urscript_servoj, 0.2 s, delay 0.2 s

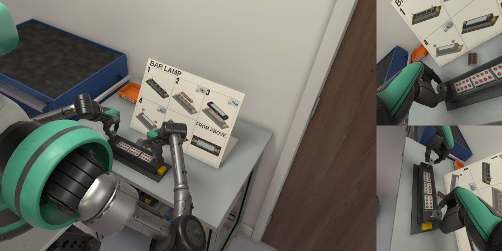R joints 22 39 -37 107 58 -65 -23, 426 -102 91, 0 0 -100, 50 87 0, 11, tips 15 28 124, 15 64 126, 7 45 63, -10 43 57, -21 42 52. L joints 14 25 -41 116 -1 -87 54, 426 96 91, 0 0 -100, -99 -15 0, 9, tips 15 -30 124, 16 -64 126, 6 -45 62, -10 -43 56, -22 -41 51. Torso joints 402. Base. Camera -199 -571 939, 65 36 -67, 52 -85 5
servoj([0.3849, 0.6856, -0.6388, 1.8712, 1.0135, -1.1274, -0.3988]) # right
rq_move(226) # right
set_thumb([0.015, 0.028, 0.124]) # right
set_index([0.015, 0.064, 0.126]) # right
set_middle([0.007, 0.045, 0.063]) # right
set_ring([-0.010, 0.043, 0.057]) # right
set_little([-0.021, 0.042, 0.052]) # right
servoj([0.2505, 0.4370, -0.7123, 2.0316, -0.0241, -1.5152, 0.9382]) # left
rq_move(230) # left
set_thumb([0.015, -0.030, 0.124]) # left
set_index([0.016, -0.064, 0.126]) # left
set_middle([0.006, -0.045, 0.062]) # left
set_ring([-0.010, -0.043, 0.056]) # left
set_little([-0.022, -0.041, 0.051]) # left
set_torso([0.402])
set_base([0.000, 0.000, 0.0000])

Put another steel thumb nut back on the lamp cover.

servoj([0.3785, 0.6842, -0.6421, 1.8639, 1.0102, -1.1174, -0.4054]) # right
rq_move(255) # right
set_thumb([0.016, 0.036, 0.122]) # right
set_index([0.016, 0.055, 0.124]) # right
set_middle([0.007, 0.045, 0.064]) # right
servoj([0.2447, 0.4378, -0.7152, 2.0276, -0.0289, -1.5068, 0.9420]) # left
rq_move(255) # left
set_thumb([0.016, -0.045, 0.119]) # left
set_index([0.017, -0.049, 0.121]) # left
set_ring([-0.010, -0.043, 0.055]) # left
set_little([-0.021, -0.041, 0.051]) # left
set_base([0.000, 0.000, -0.0001])
